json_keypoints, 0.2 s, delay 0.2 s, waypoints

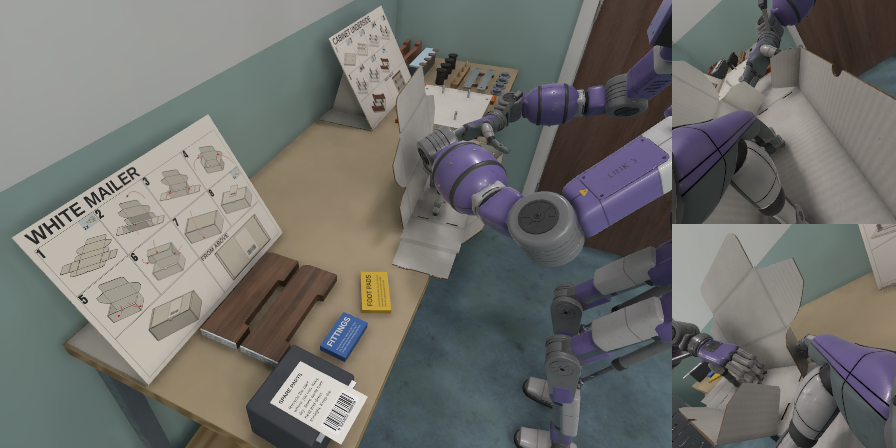R 436 -158 845, -27 90 -34, 96 29 0, 96, tips 15 -37 106, 20 131 106, 4 130 108, -13 131 104. L 473 49 816, 1 -1 -100, -12 99 -1, 90, tips 15 6 125, 21 -99 126, 3 -99 124, -13 -102 122. Base. Camera 317 951 1455, 34 -69 -63, -90 -44 -1
{"right": {"points": [468.0, -266.2, 886.1, 380.0, -175.0, 844.7, 491.0, -141.4, 845.2], "thumb": [14.8, -36.9, 106.4], "index": [20.1, 131.1, 106.0], "middle": [3.8, 130.1, 108.2], "ring": [-12.8, 131.2, 104.0]}, "left": {"points": [472.2, 49.7, 936.1, 466.4, 103.7, 815.7, 479.5, -6.0, 816.5], "thumb": [14.7, 6.3, 124.6], "index": [20.8, -99.2, 126.3], "middle": [3.0, -99.0, 124.4], "ring": [-12.7, -101.7, 121.8]}, "base": [0.0, 0.0, 0.000]}

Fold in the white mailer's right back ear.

{"right": {"points": [489.3, -212.9, 890.3, 381.8, -145.4, 849.7, 481.4, -86.0, 850.2], "thumb": [14.9, -37.0, 106.4], "index": [21.4, 128.5, 107.9], "middle": [3.6, 130.2, 108.7]}, "left": {"points": [471.8, 49.5, 931.2, 465.3, 105.1, 811.3, 477.4, -5.9, 811.1], "thumb": [15.1, 5.3, 124.4], "index": [21.0, -101.9, 125.4], "middle": [3.9, -101.3, 125.0], "ring": [-12.7, -100.9, 121.7]}, "base": [-0.4, 0.6, 0.000]}
